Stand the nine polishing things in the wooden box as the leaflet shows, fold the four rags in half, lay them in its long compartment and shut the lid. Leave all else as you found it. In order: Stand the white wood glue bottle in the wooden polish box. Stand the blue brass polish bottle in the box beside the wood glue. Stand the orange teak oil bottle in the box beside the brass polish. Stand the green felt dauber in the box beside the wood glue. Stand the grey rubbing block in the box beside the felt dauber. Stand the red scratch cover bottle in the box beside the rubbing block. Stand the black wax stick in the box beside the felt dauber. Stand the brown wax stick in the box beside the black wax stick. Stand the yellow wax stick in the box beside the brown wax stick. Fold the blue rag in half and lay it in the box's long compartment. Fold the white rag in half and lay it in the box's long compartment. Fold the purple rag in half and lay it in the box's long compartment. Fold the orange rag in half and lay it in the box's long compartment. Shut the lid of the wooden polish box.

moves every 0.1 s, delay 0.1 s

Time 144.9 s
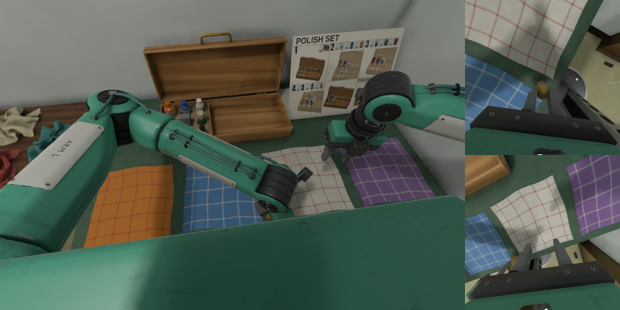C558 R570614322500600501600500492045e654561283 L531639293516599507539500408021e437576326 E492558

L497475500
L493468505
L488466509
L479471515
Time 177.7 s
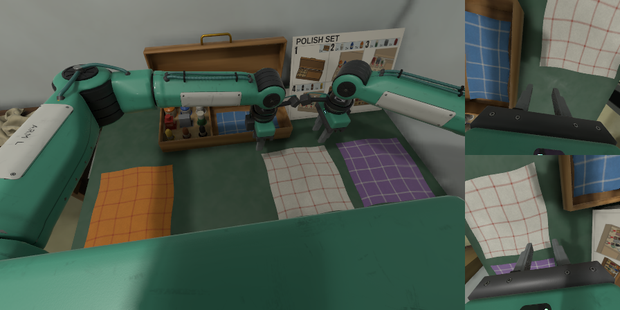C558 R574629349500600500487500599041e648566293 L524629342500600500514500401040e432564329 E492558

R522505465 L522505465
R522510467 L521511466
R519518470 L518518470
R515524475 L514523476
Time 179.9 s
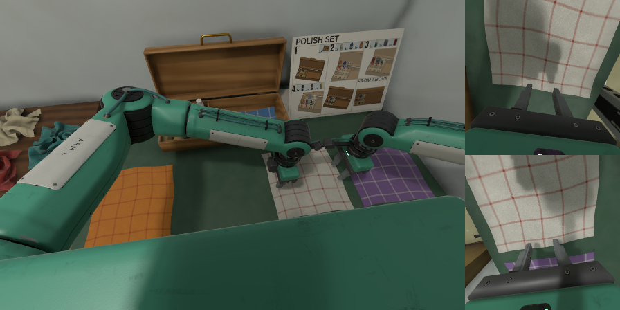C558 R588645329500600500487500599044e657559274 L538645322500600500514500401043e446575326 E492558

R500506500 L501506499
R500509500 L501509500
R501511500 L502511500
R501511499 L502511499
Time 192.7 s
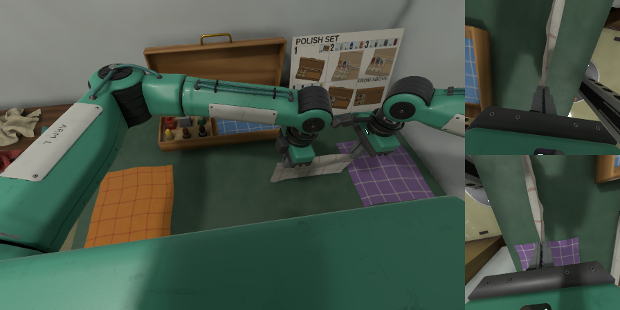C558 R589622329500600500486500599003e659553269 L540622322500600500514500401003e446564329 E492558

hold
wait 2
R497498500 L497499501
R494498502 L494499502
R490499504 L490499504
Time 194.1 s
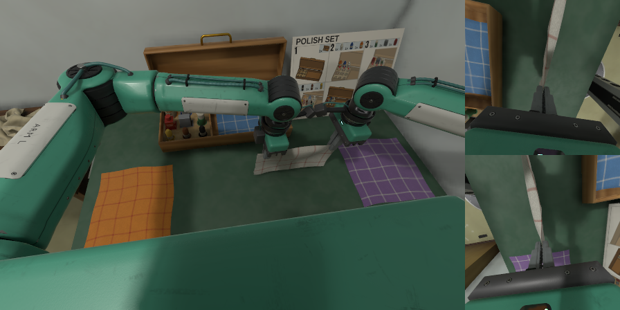C558 R574622338500600500486500599003e652563287 L525622331500600500514500401003e432563329 E492558

R479499511 L479498511
R479498511501500500500 L479499511
R478498511 L478499511
R478499510 L478499511e480497497
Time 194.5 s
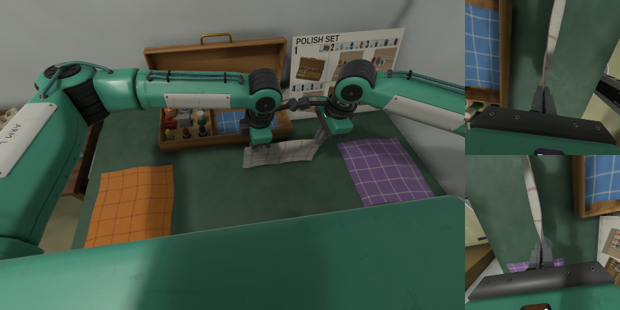C558 R564621344500600500486500599003e644568299 L515621337500600500514500401003e421563328 E492558

R478499511 L478499511e481495497
R479499511 L479499511
R480499512 L480500512499499500500
R481499514 L481500514
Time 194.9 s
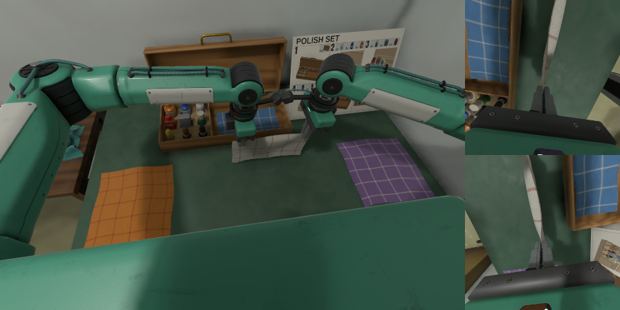C558 R555621349500600500486500599003e637572309 L506621342500600500514500401003e413561326 E492558

R483500516 L483500515500500500500
R486501518 L485501517
R488501519 L488501520
R491501520 L491502521
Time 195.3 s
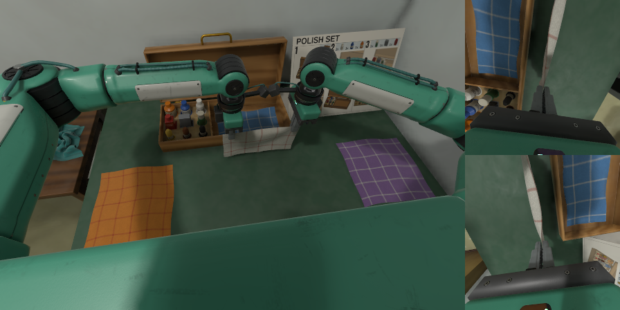C558 R549622356500600500486500599003e632574314 L500622349500600500514500401003e409561325 E492558

R493502522 L492502522
R495503522 L494503522
R496504522 L496504521
R496505522 L496506521
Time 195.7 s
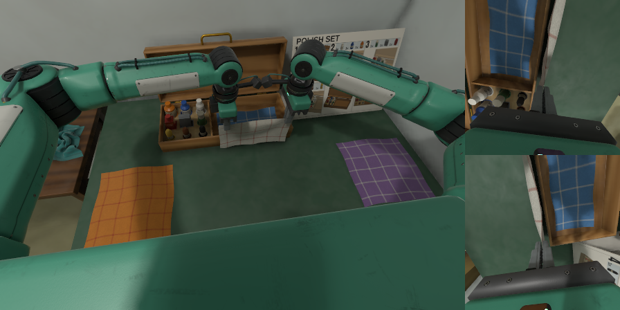C558 R545624367500600500486500599003e625575320 L496623360500600499514499401003e410562325 E492558

R496506521 L496507521e508502502
R496508520 L496508521e508500502
R497510520 L496509520
R497511520 L496511519
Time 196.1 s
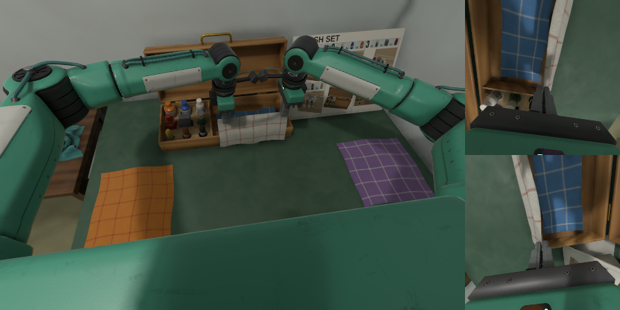C558 R544627377500600500486500599003e620577323 L495627370500600499514499401003e414563326 E492558

R497512519e487502509 L496513519
R496513518 L496513518
R497513518 L496513517
R497513518 L497514517
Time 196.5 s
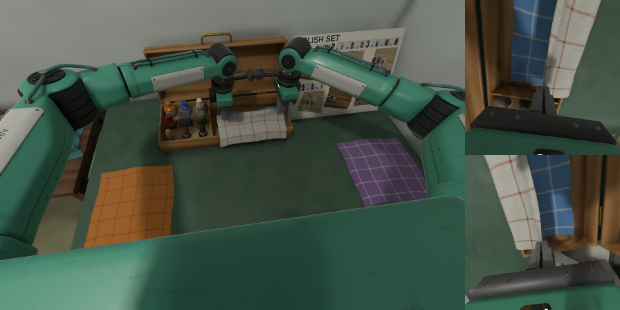C558 R543633386500600500486500599003e615578327 L494633379500600499514499401003e418566326 E492558

R497513518 L497514518
R497513518 L496514518
R497513517 L496514518
R496513517 L496513517
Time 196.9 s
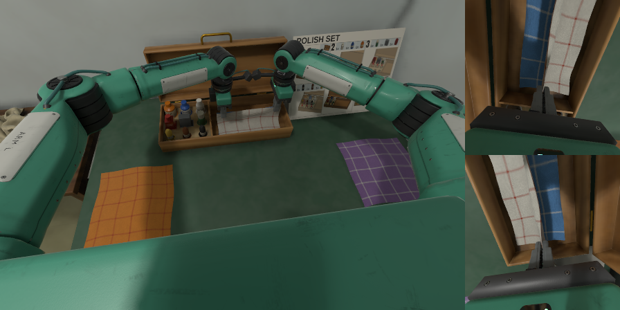C558 R542640394500600500486500599003e608580330 L492640387500600499514499401003e424570326 E492558

R497512516 L497511516
R498510513 L497510513
R498508511 L498508510
R498505508 L498505507
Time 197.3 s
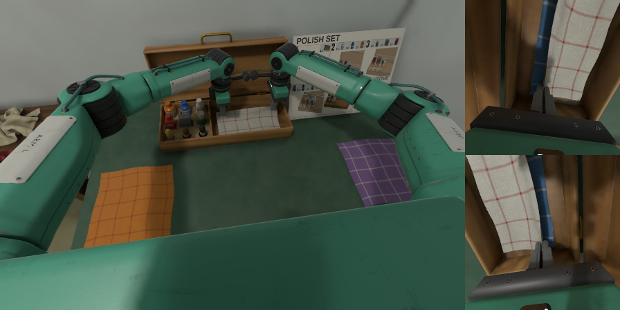C558 R540645401500600500486500599003e603582332 L491645394500600499514499401003e430572326 E492558

R499502505 L498503505
R499500501
hold
hold
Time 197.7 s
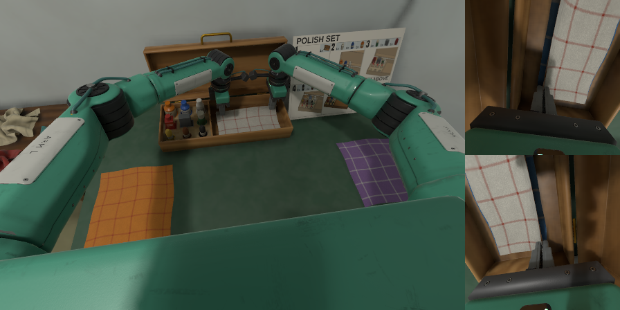C558 R540647403500600500486500599003e601583332 L491647396500600500514500401003e432573326 E492558

hold
L499499499
R499499500500500500517 L499499500500500499517
R499498502 L499498501
R499496503 L499497502
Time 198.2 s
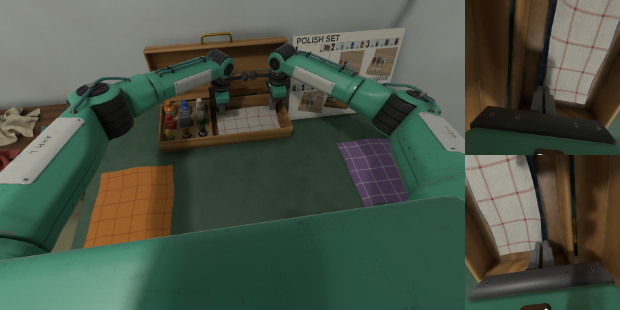C558 R540647403500600500486500599020e601582333 L491647397500600500514500401013e432573326 E492558

R499496503 L499496503
R499497502 L499497502
R499498501 L499498501
R499498500 L499498500
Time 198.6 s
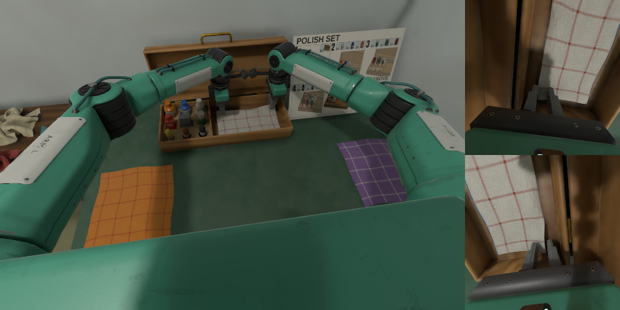C558 R540646405500600500486500599020e600582333 L491646398500600499514499401020e433573327 E492558

R499498500
hold
L499499499
hold
R499496498 L499497498
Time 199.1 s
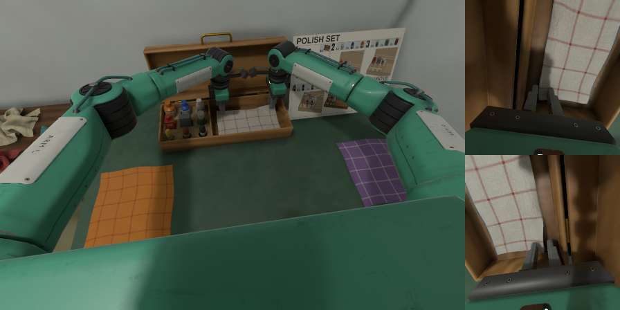C558 R540646406500600500486500599020e600582333 L491646399500600500514500401020e433573327 E492558

R499492497 L499494497
R500486495 L499489496e500493502
R500480493 L500485495
R502473490 L500480493
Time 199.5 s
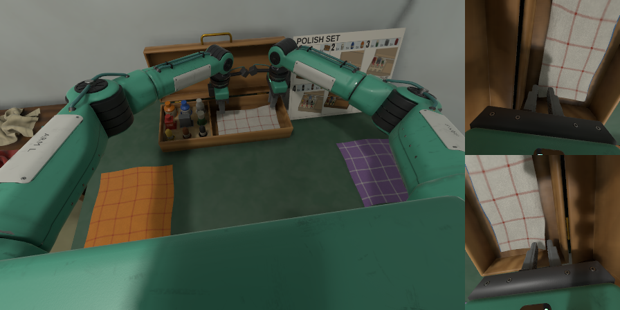C558 R540642404500600500486500599020e601581333 L491643398500600500514500401020e432571327 E492558

R506469486 L500477491
R512471481e520487494 L500475488
R518478475 L500477483
R525486472 L499480478500500500503
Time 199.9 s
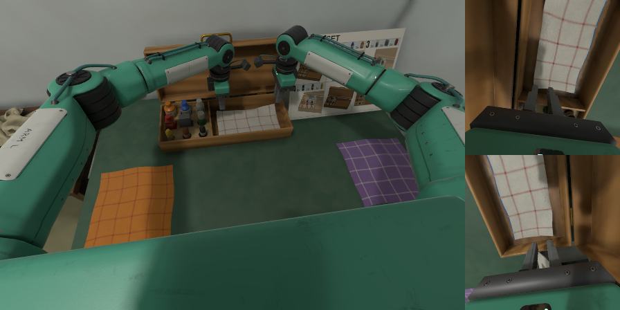C558 R546629396500600501486499599020e612575329 L491632393500600500514500401020e425565327 E492558

R528494471 L500484475
R528498472499500500505 L499490473500500500504e483493498
R529500471 L498495471
R528500471500500500511 L498498470500500500504
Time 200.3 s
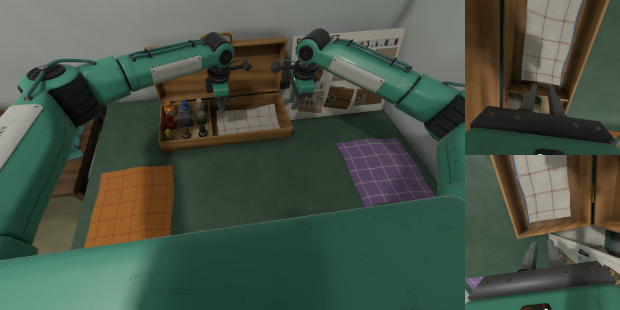C558 R558628384500600500486499599025e626574319 L491627381500600501514501401025e415562326 E492558

R529499471 L499499470
R529500471499500500512 L499499470499500500503
R529500471 L499499470
R529500471500500499512 L499499471500500500504
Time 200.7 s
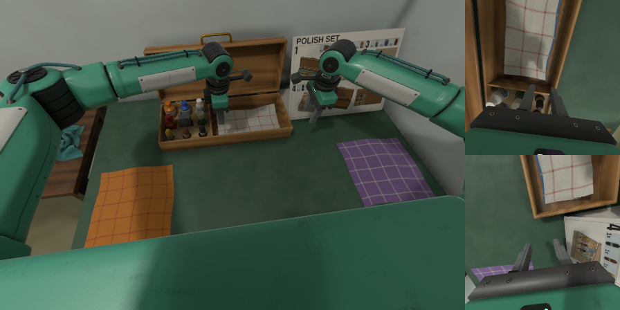C558 R571628371499600500486500599046e639571306 L491627369500600500514500401032e408563324 E492558

R529499471 L498499470
R528499471500500500513 L498499470500500500503e491500497
R528499472 L498499471e491498497
R529500471499500500512 L499499470499501500503
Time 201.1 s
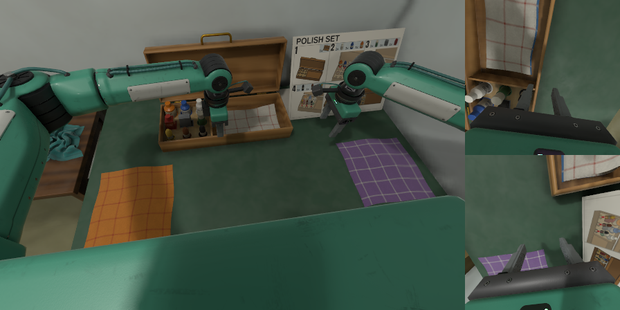C558 R585628359500600501486499599071e649566292 L490627356500600501514501401039e403563323 E492558

R529500471 L499500470
R529500472500500500511 L498500471
R529501472 L498500471
R528506472499500499509 L497501470
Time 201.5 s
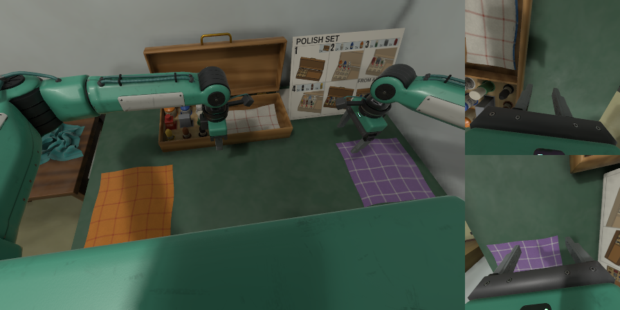C558 R596629349500600501486499599094e655560280 L490628345500600500514500401042e400564322 E492558

R526513473 L496502470
R522520477500500500500 L495503472500500500503
R518525480 L495504473
R514526484 L495504475e495502497
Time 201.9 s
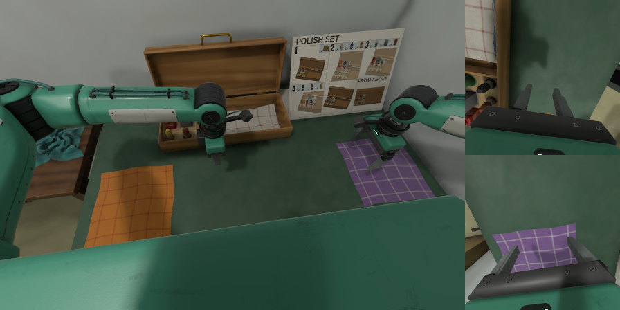C558 R608638337500600500486500599103e660551266 L488629331500600500514500401045e396566319 E492558

R510524489 L495504479e496500498
R506519492500500500503 L496504485
R504513494 L497503489
R503506497 L498501493
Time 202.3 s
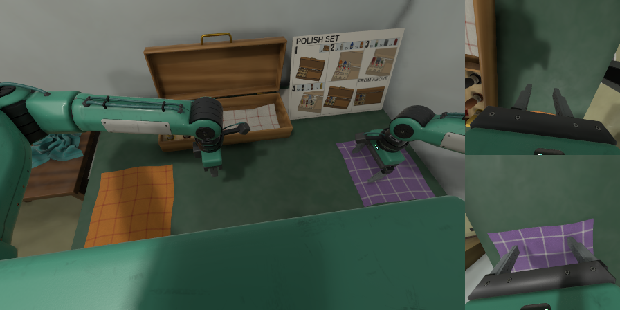C558 R611646333500600500486500599106e660551265 L487631325500600500514500401045e394566319 E492558

R501502498
hold
L499499499
hold
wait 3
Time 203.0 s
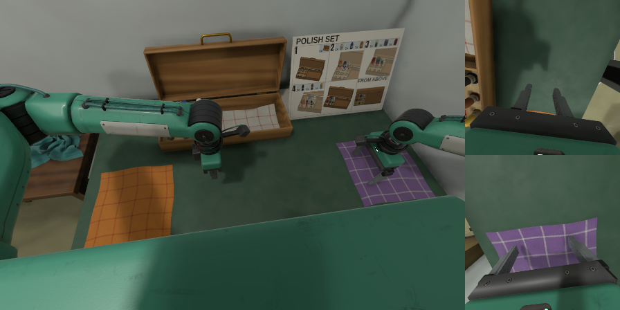C558 R612648333500600500486500599106e660551264 L487631323500600500514500401045e394567318 E492558

R494504498
R490509498
R489511498
R489511499501500499500
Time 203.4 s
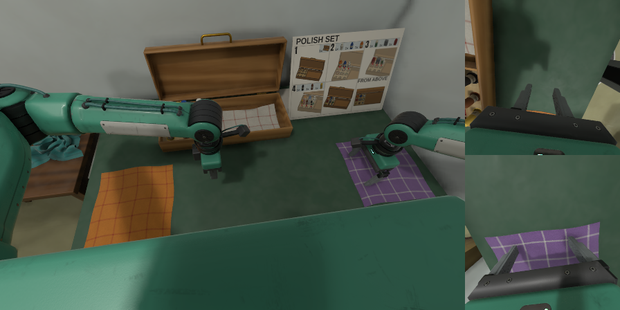C558 R609650333500600500486500599106e660552266 L487631324500600500514500401045e394567318 E492558

R493506498
hold
R499499499
hold
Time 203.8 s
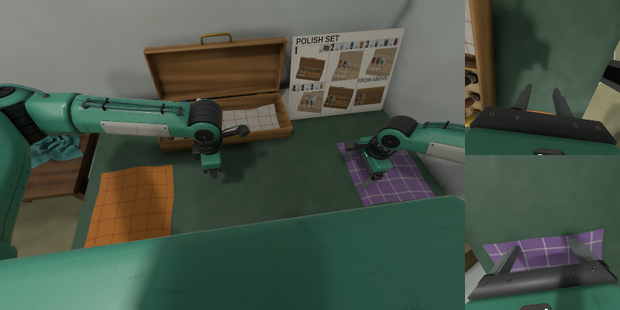C558 R607653333500600500486500599106e659555268 L487631324500600500514500401045e394567318 E492558

hold
hold
hold
R500498500
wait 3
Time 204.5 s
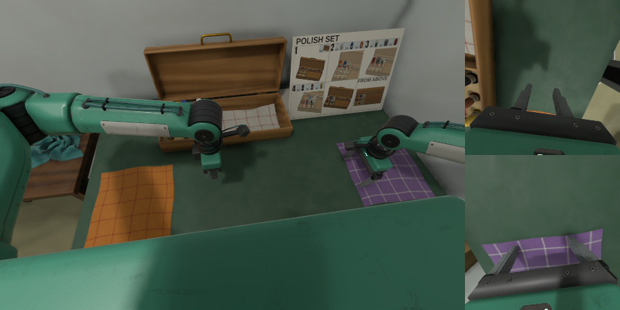C558 R607653333500600500486500599106e659555268 L487631323500600500514500401045e394567318 E492558

hold
R499500499
hold
R499501499
R498501499
R495501498
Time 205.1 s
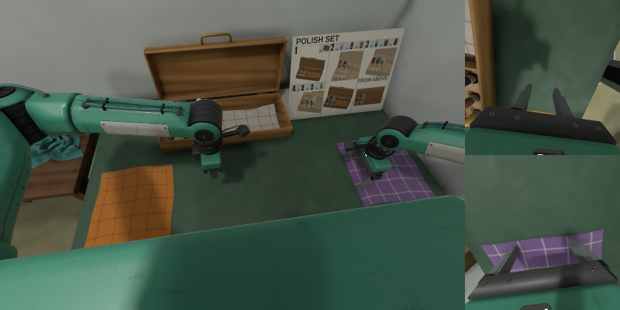C558 R607654333501600500486500599106e659555268 L487631324500600500514500401045e394567318 E492558

R490501498500500500497
R485501497
R480500496
R475500495
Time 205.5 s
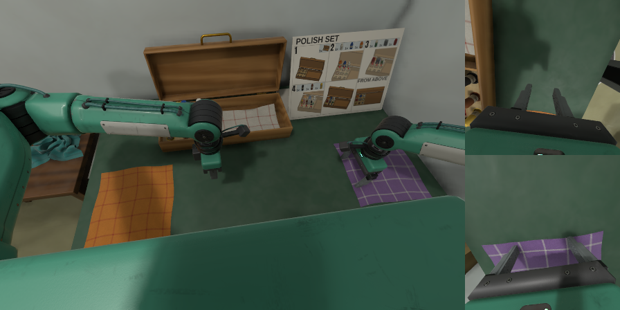C558 R602654332501600500486500599103e658557271 L487631324500600500514500401045e394567318 E492558

R472501495
R471501495
R471501495500500501503
R470501495
